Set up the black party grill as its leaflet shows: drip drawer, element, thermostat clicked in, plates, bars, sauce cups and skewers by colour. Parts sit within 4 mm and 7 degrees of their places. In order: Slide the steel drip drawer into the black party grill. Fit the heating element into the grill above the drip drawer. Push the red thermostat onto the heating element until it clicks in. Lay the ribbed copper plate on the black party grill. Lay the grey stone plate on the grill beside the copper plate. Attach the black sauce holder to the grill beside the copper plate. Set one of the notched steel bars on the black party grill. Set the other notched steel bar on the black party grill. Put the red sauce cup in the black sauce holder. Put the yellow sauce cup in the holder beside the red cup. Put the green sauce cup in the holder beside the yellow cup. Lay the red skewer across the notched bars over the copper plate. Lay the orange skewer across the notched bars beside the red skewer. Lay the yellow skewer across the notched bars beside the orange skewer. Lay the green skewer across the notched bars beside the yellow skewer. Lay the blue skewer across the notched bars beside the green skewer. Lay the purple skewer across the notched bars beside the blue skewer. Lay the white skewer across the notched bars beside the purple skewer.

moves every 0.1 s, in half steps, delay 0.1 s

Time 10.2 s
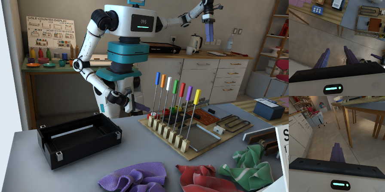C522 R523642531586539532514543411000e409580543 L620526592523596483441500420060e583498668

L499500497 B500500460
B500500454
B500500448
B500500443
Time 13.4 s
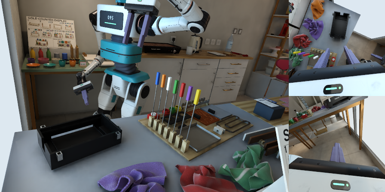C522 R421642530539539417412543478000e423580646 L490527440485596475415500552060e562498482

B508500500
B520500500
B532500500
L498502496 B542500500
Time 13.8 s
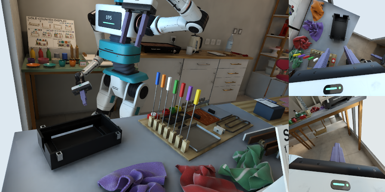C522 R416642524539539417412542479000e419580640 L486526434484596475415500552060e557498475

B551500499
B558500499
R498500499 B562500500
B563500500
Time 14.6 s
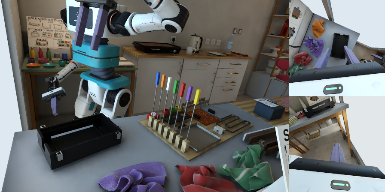C522 R386642486539539417412543479000e391580604 L455526395485596475415500552060e529498439

B537500500
B526500500
B514500500
B504500502
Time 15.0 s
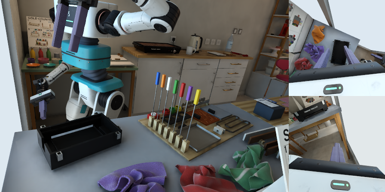C522 R376642474539539417412543479000e380580590 L446527383485596475415500552060e518498426

B499500510
B499500522
B500500534
R501500498 L503500499 B500500545
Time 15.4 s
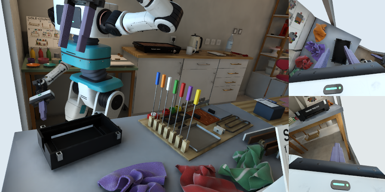C522 R379642472543539419413543475000e378580588 L453526384486596474412500548060e521498428

B500500554
B501500562
B501500569
B500500573
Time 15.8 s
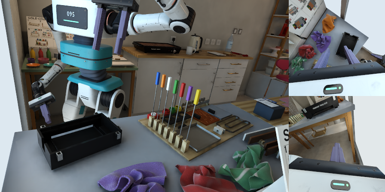C522 R392642463559539429420543457000e367580576 L482526392491596472404500530060e541498451

R502500501500498500500 L502500501 B500500575
R502500501 B500500574
B500500572
B500500569
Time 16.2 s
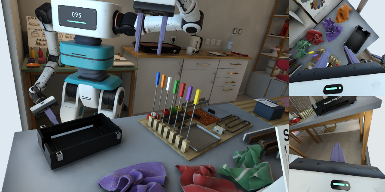C522 R409642456574539445433543440000e357580560 L512526408498596471400500507060e556498479

B500500563
B500500555
R498500499 B500500546
L498500499 B500500536
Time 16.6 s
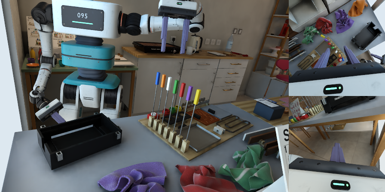C522 R421642454582539457443543430000e354580550 L531526424502596471400500491060e562498498

B500500524
R498500499500502500500 B500500512
R497500501 L498500496
hold
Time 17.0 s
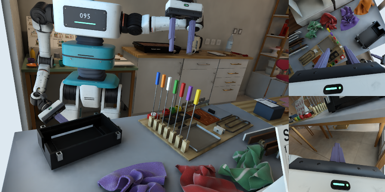C522 R425642454584539462447543427000e352580544 L537526430504596471401500485060e564498509

R500500500
hold
hold
R500500500 L510486492499500502500
L522478483496498502500
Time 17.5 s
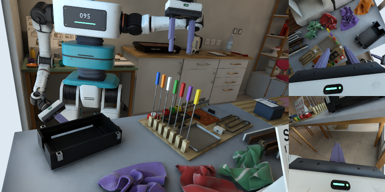C522 R425642454584539462447543427000e353580544 L537526430504596471401500485060e564497508

L542496469494494506500
L558524460494492510500
L564556466496490511500
L560576477499488509500
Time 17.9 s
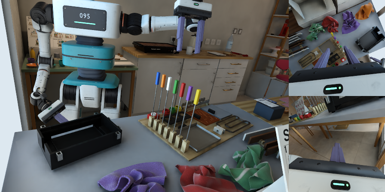C522 R425642454584539462447543427000e353580544 L547528422500595468402493480060e565500509

L547590495505486508500
L533600510510486506500
L523602523513486505500
L516602532514486504500
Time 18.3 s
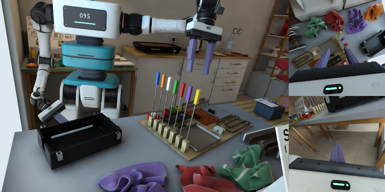C522 R425642454584539462447543427000e353580544 L557548422497596473405489470060e566506513

L508600537516484500500
L503600541518484501500
L502598543518484501500
L501598545516484500500
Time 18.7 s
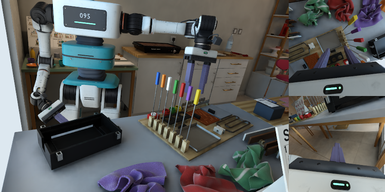C522 R425642454584539462447543427000e353580544 L558568430498599484409491459060e566509515

L500598544516482500500
L501598542514480499500
L503596534511482497500
L501590526507486500500
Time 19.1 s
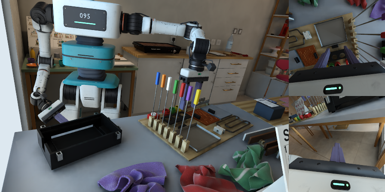C522 R425642454584539462447543427000e353580544 L559590439499600496416497446060e566510516

L501570514504490500500
L500548507
L501524503
hold
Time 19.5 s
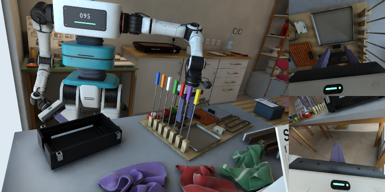C522 R425642454584539462447543427000e353580544 L559607443500600500421500439060e566512513

hold
hold
hold
hold
L500514500
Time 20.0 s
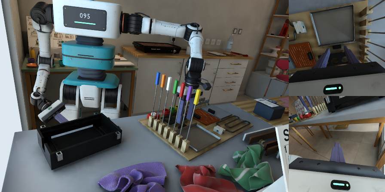C522 R425642454584539462447543427000e353580544 L559607443500600500420500439060e566512513

L500528500500498500500
L500532500
L500532500
L500530500
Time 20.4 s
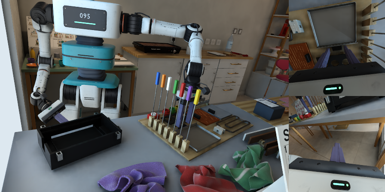C522 R425642454584539462447543427000e353580544 L559613443500600500421500439060e566512511

L500524500
L500512500
hold
L500500500
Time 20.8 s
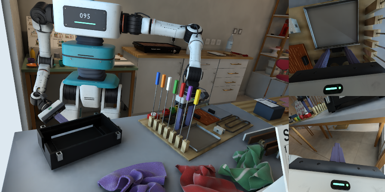C522 R425642454584539462447543427000e353580544 L559617444500600500421500439060e565513509

L500500500500500500460
L500500500500500500460
L500500500500500500460
L500500500500500500460
L500500500500500500490
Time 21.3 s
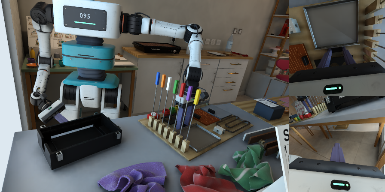C522 R425642454584539462447543427000e353580544 L559617444500600500421500439043e565513509

L500500500500500500490
L500500500500500500490
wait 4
L502476501
L502448504497500501500
L502422513492498502500
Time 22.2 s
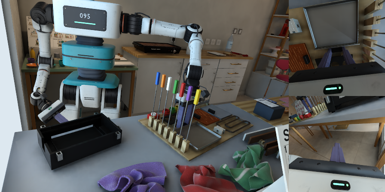C522 R425642454584539462447543427000e353580544 L559612444500600499421499439043e566512512

L499406521488494505500
L497398524484494507500
L494396526483494509500
L489396526485492510500e486518578
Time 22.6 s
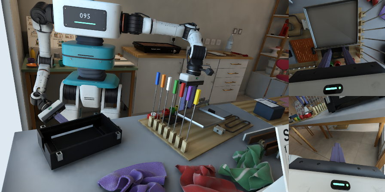C522 R425642454584539462447543427000e353580544 L558590449495599487424488436043e565512532

L482398522486492508500e486526564
L472398516484494507500
L464400514487494506500
L450404505490494506500
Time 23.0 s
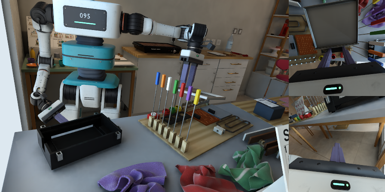C522 R425642454584539462447543427000e353580544 L554570453492597477428478434043e563516542

L439410497490496506500
L428420488492498505500
L418432482
L410444475
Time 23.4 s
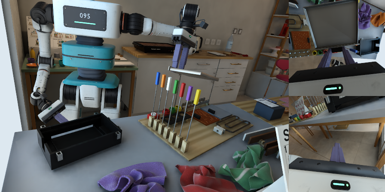C522 R425642454584539462447543427000e353580544 L538549452490595471431472433043e564515538

L405454472500498500500
L402464472502498501500
L401474471503500502500
L398486472506502501500
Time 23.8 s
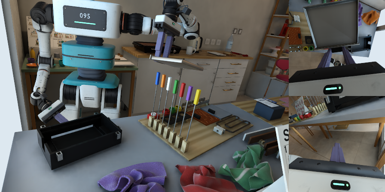C522 R425642454584539462447543427000e353580544 L516541446490596472432473432043e566507518

L395496473507502500500e484454393
L395504473507502500500
L399512475507500500500
L399524478507500500500
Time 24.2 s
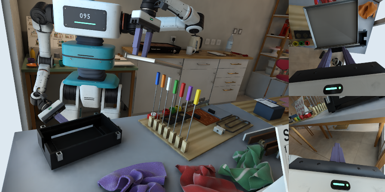C522 R425642454584539462447543427000e353580544 L496541441491597478431478431043e562499499

L400530480507502500500
L400538485509502501500
L403544487511500502500e436486416
L407548489511500502500
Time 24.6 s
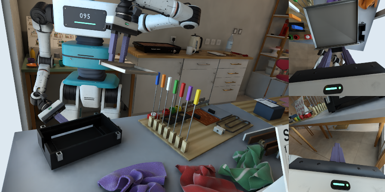C522 R425642454584539462447543427000e352580544 L473549437491599486430484430043e550494476

L408552490509502501500
L410558491509502501500
L414560493509502501500
L414562496511500502500
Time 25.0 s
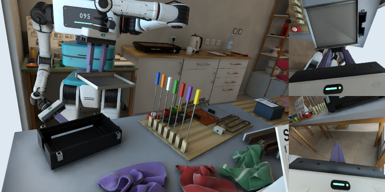C522 R425642454584539462447543427000e352580544 L451563434491600496430491430043e530496456

L416564497511500502500
L419568496509500501500
L420570497509502501500
L424568499509502501500
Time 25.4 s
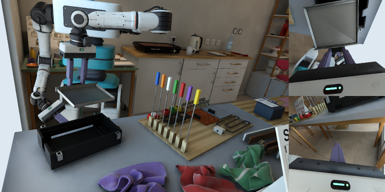C522 R425642454584539462447543427000e352580544 L432578434491599505429497429043e511505446

L431562499509500501500
L448548497
L466534499502500501500
L482516499
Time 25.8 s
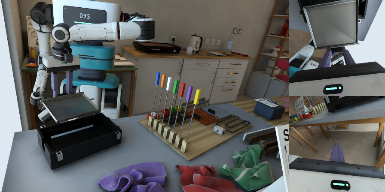C522 R425642454584539462447543427000e352580544 L420590434491599510429500429043e499512443

L497504498
hold
hold
L488498516503498502500
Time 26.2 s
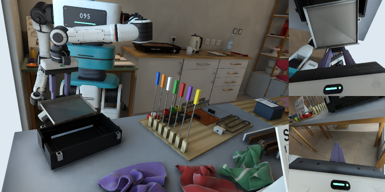C522 R425642454584539462447543427000e352580544 L419590434490599510429500429043e499513443

L472498535508498502500
L462502552511498502500
L458510559511498502500
L467534548505502499500
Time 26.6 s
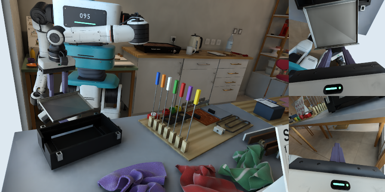C522 R425642454584539462447543427000e352580544 L412591444488598517430504428043e493515442

L480558530500504496500
L492572505493504496500
L503574488487502499500e489522503
L506558485488500500500e501516503
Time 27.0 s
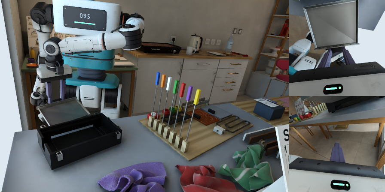C522 R425642454584539462447543427000e352580544 L409604447491599515429504430043e488520443

L504538489493498500500e503512502
L502518492
hold
hold
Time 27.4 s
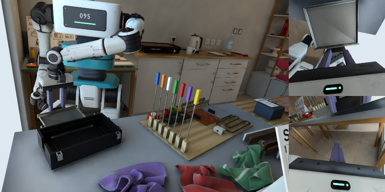C522 R425642454584539462447543427000e353580544 L410611445491599510429501429043e488523443

hold
L506498494
L511498490
L512496488499500502500
L508494491
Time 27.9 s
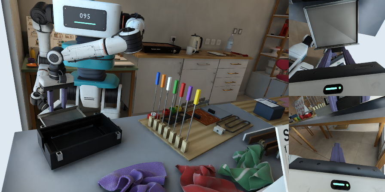C522 R425642454584539462447543427000e352580544 L412611443490599510429500429043e490523443

L503492495
L502490497
L503492495
L503496490497498498500
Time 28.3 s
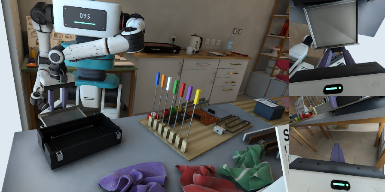C522 R425642454584539462447543427000e352580544 L412610443489599511429500430043e491522443

L500502488
L497506489495500497500
L497508494
L502508492496500495500
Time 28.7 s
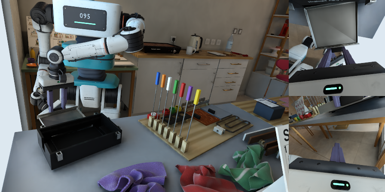C522 R425642454584539462447543427000e352580544 L411610441491599509430500429043e489522443

L506510490
L503508495497500498500
L514510492494504494500
L512508495496504495500
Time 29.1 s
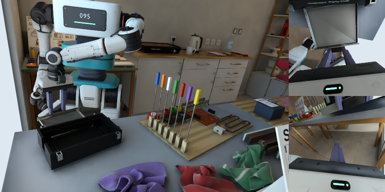C522 R425642454584539462447543427000e352580544 L412612440493600506430500429043e488522443

L513508498496506495500
L512508500496504495500
L507504500497502498500
hold
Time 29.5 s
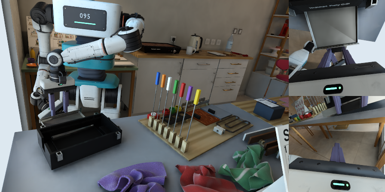C522 R425642454584539462447543427000e352580544 L415614439497600503427500432043e488522443

hold
L500500500
L503502499
L517506491498504496500
L531512479496506495500
L539510465497504498500
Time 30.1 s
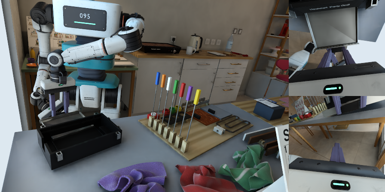C522 R425642454584539462447543427000e352580544 L418615438499600501426500433043e490522443

L542504457
L542500453498500499500
L542500453499498497500
L542500453499498497500
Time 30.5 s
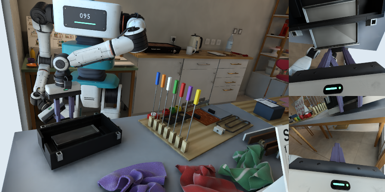C522 R425642454584539462447543427000e353580544 L426616429499600500424499435043e495521443

L539500453
L531498463
L525498473
L519500479
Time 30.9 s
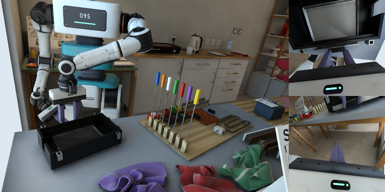C522 R425642454584539462447543427000e353580544 L434616419499600500424500435043e501521444

L514502485498498499513
L507500492
L505500496
L501500498500500500500
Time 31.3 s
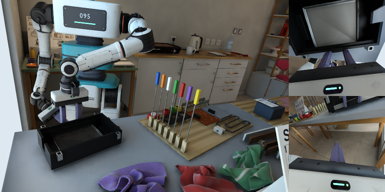C522 R425642454584539462447543427000e352580544 L437616416500600500425500434056e501521444

hold
hold
L495480504
L494458510
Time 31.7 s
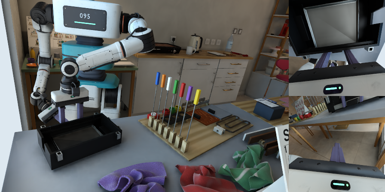C522 R425642454584539462447543427000e352580544 L437616417500600500424500435056e502520444

L506438517500506500500
L526426520500512500500
L544420519497518501500e558444511
L557420517497522501500e567442521
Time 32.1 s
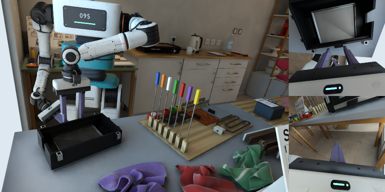C522 R425642454584539462447543427000e353580544 L440601420499600499421499439056e510510445

L566422518497524501500
L571426517497526501500
L573426513497526501500
L575430514497524501500
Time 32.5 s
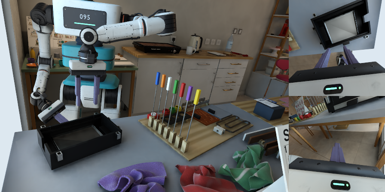C522 R425642454584539462447543427000e352581545 L453586423498600496412496453056e523502451

L577432511497524501500
L580434510496524500500
L580436510495524501500
L581436508493522500500e563484570
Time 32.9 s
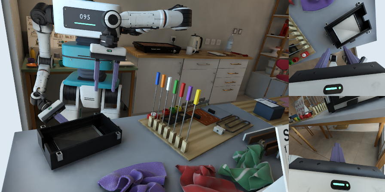C522 R425642454584539462447543427000e352581545 L472569426495600492404493473056e544496468

L585438506493522500500e557488573
L586442504493522500500
L587448505494520499500
L590452505492520498500
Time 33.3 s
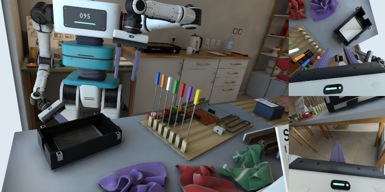C522 R425642454584539462447543427000e352580544 L491555428492599487401491490056e556496485

L595458505491522499500
L598464507491522499500
L601474506492522498500
L601484506493524496500
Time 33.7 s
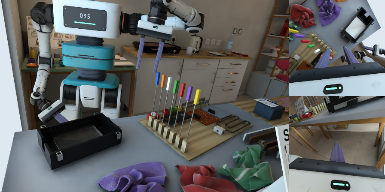C522 R425642454584539462447543427000e352580544 L513546429490598482401491508056e563501501

L603496507494524494500
L604506508495522492500
L602516512497524494500
L600526512497524494500
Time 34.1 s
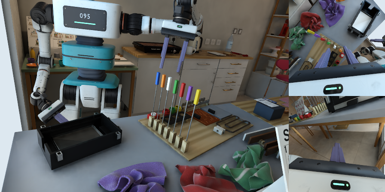C522 R425642454584539462447543427000e352580544 L536546431490597479403495525056e566506513

L597538513498524492500
L594546514500522493500
L590552516501522494500
L588556517502522492500
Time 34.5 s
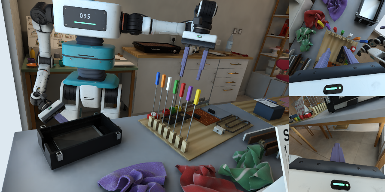C522 R425642454584539462447543427000e352580544 L557555434490597480409499542056e566510521

L586560516504522493500
L581562516504522493500
L580566517504522493500
L578570518504522493500
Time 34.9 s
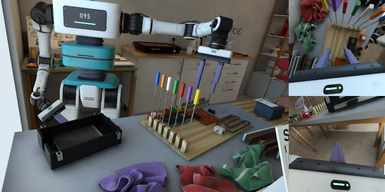C522 R425642454584539462447543427000e352580544 L576568438491598485418501557056e566510521

L576570517503520495500
L574572516505520496500
L571576517506520494500
L567578516506520494500
